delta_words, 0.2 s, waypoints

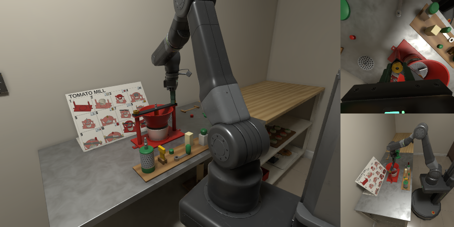R 4 287 931, 0 100 1, -13 1 -99, 30. Base. Camera 475, -2 36 93, 100 4 0

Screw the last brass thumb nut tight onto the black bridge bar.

R right 0 open 16 B500500500
